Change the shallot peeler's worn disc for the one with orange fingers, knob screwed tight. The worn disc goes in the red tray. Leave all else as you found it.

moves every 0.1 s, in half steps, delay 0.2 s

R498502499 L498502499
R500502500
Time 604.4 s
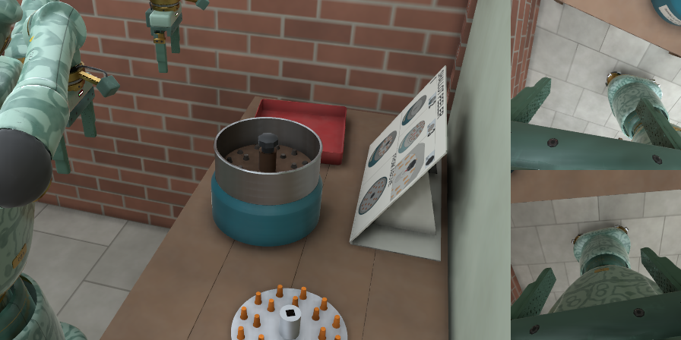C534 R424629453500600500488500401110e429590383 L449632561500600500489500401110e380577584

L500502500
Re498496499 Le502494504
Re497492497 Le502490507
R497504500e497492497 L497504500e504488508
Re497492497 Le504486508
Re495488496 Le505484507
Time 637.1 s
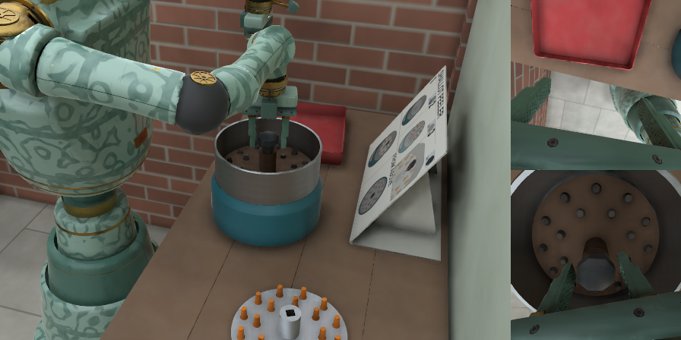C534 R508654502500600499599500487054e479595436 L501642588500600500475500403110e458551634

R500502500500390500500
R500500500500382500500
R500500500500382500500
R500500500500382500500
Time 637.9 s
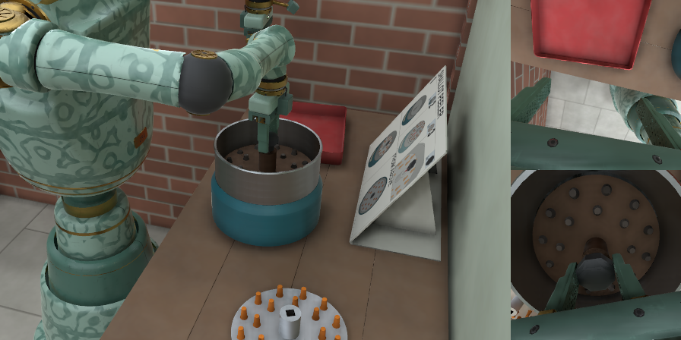C534 R508654502500600500529500596042e480587437 L501642588500600500475500403110e458551634

R500498500500384500500
R500498500500386500500
R500498500500386500500
R500496500500384500500
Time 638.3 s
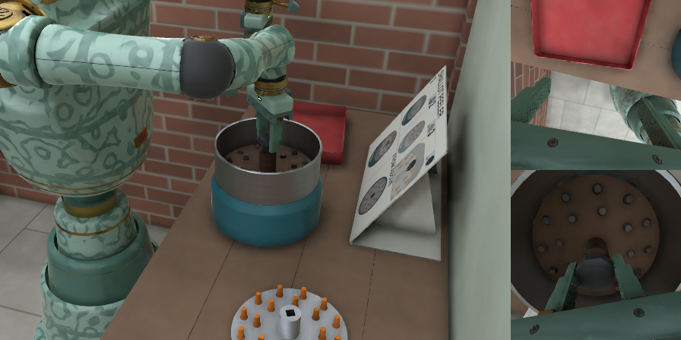C534 R508653502500600500443500582042e481581438 L501642588500600500475500403110e458551634

R500496500499382502500
R500496500499382502500
R500496500500384500500
R500494500500384500500
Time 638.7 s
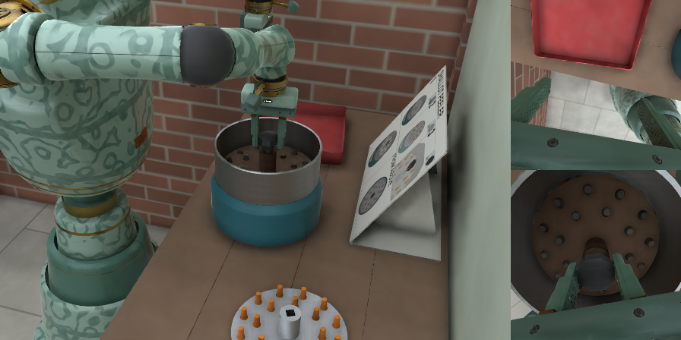C534 R508653502500600500400500506042e481577439 L501642588500600500475500403110e458551634

R498494499499384502500
R498494499500384500500e500490503
R498494499500382500500
R498494499499384502500
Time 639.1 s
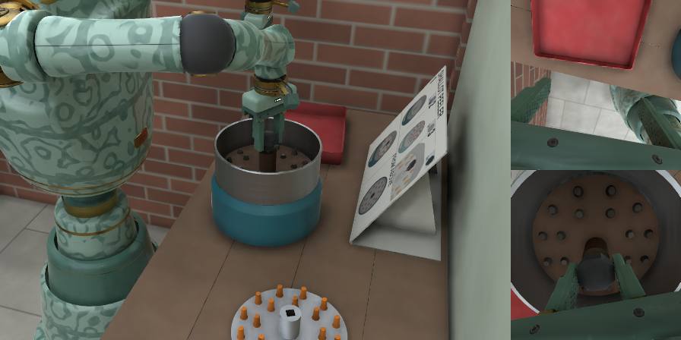C534 R508653502500600500433500426042e481573440 L501642588500600500475500403110e458551634

R498492499499384502500
R498492499500392500500
R498492499498434499500
R497494500498476499500
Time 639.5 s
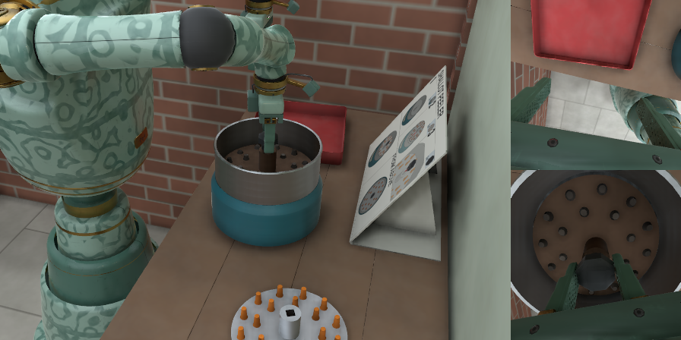C534 R508653502500600500515500401042e481571441 L501642588500600500475500403110e458551634

R497502500
hold
hold
hold
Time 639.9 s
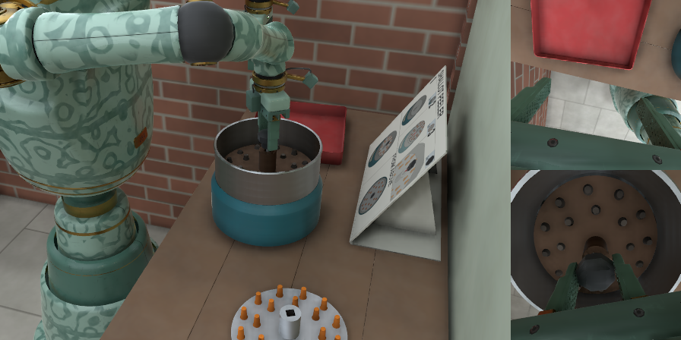C534 R508652502501600500535499406042e481569442 L501642588500600500475500403110e458551634

R497474495
R495450481499502502500
R488460446499508502500
R482482412500512500500
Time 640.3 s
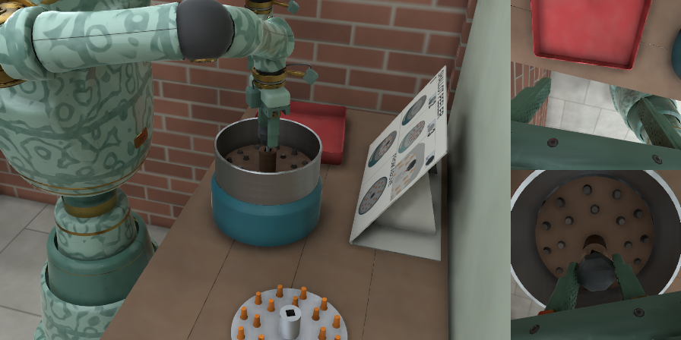C534 R508650502501600500534499406042e481568441 L501642588500600500475500403110e458551634

R479496394502514501500
R477504390499514502500
R478506393499514502500
R478506401500512500500
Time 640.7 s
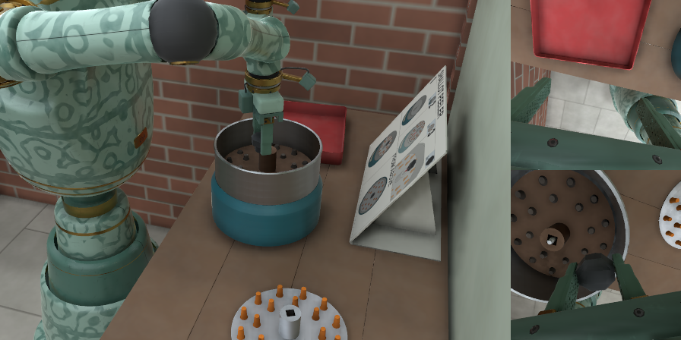C534 R504644482501600500526500403042e476562424 L501642588500600500475500403110e458551634

R485506437499508502500 Le493524512
R494504476 Le488548521
Le489552519
Le489548517
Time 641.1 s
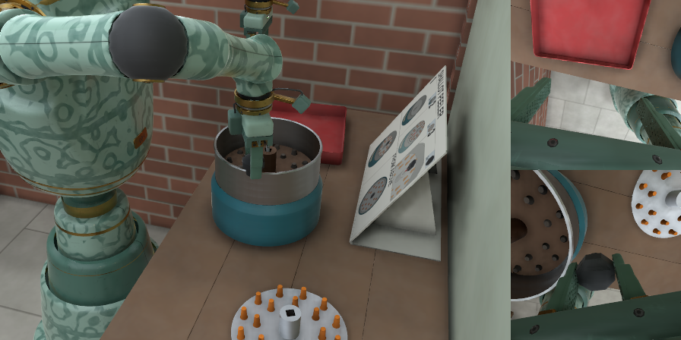C534 R500644465500600500519500402042e468560408 L501641588500600500475500403110e457553635

Le488540514
Le492536509
L499502502e494532508
Le495528506
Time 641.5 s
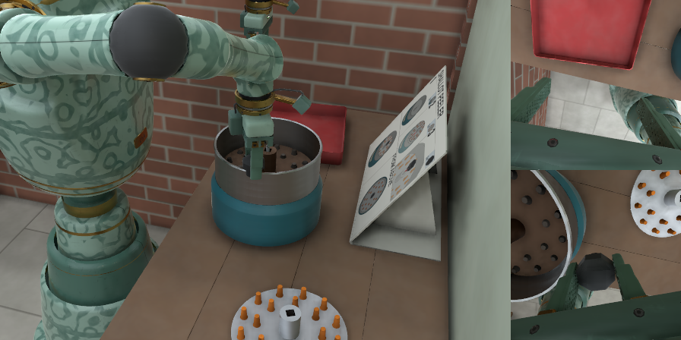C534 R500645465500600499518500402042e468560408 L501641588500600500475500403110e454563638

Le496524505
Le497522503
Le499520502
R498504496 L498502496500500500460
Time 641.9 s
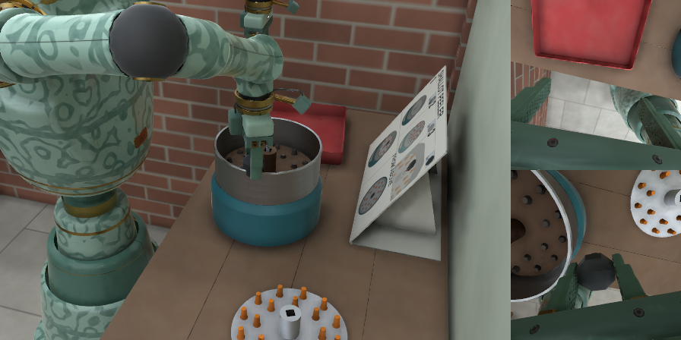C534 R500644465500600499518499402042e468560408 L501642588500600500475500403110e453570640

R491518464500508500500 L501502477500500500460
R485538427501514498500 L503504453500500500460
R486566426501516498500 L505504426500500500489
R489588444500518500500 L508504410e579570467
